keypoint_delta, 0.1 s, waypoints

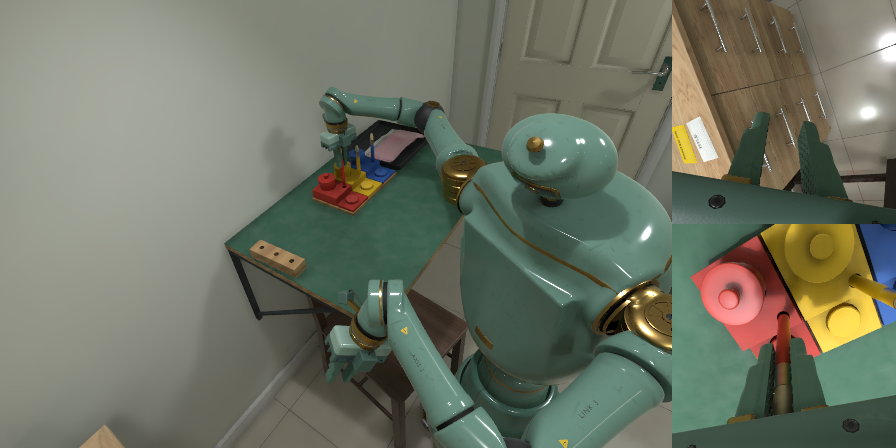R -61 688 1121, 0 100 -1, 79 0 61, 12. L -77 713 383, -49 86 -13, 83 50 22, 25. Base. Camera 1782, -8 65 76, 99 12 0

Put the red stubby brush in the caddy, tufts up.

R500500497504500505498499499 L501500500498500499498499500 B500500500
